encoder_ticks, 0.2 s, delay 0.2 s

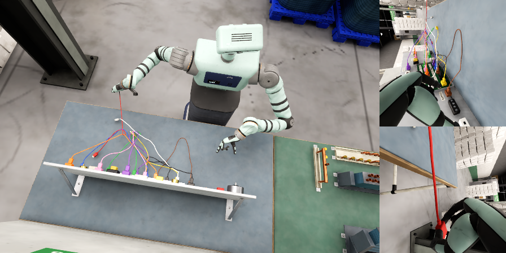R joints -34 29 40 121 36 -100 58, 106 -638 40, -44 -24 -87, 49 -87 0, 6, tips 15 27 91, 15 53 91, 5 38 53. L joints 35 44 -34 135 56 -78 -8, 449 91 162, 71 6 -71, -9 100 0, 61, tips 13 10 103, 13 -89 104, 5 -37 62. Torso joints 237. Base. Camera 764 -136 1290, -36 0 -93, -15 99 6
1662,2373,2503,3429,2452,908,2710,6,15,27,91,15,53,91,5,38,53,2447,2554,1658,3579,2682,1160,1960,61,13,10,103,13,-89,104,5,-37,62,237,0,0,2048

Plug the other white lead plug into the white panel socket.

1635,2376,2503,3423,2449,941,2707,0,16,47,78,19,33,77,5,38,53,2446,2553,1657,3578,2680,1160,1959,61,13,10,104,13,-89,104,5,-37,62,237,0,0,2048
